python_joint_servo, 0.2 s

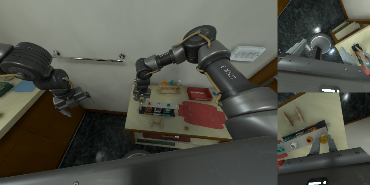R joints 98 7 -122 98 -59 4 -160, 494 -81 970, 0 0 -100, 35 94 0, 25. L joints 117 39 -117 134 -69 9 -150, 401 261 1103, 0 0 -100, 47 -88 0, 110. Torso joints 850. Camera 125 -10 1539, 61 -8 -79, -13 -99 0
right.servo_j([1.716, 0.122, -2.122, 1.707, -1.021, 0.075, -2.785])
right.gripper.move(0.025)
left.servo_j([2.050, 0.687, -2.048, 2.345, -1.202, 0.152, -2.622])
left.gripper.move(0.110)
torso.move(0.850)

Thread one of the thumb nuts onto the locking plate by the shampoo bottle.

right.servo_j([1.706, 0.120, -2.126, 1.709, -1.017, 0.063, -2.783])
right.gripper.move(0.012)
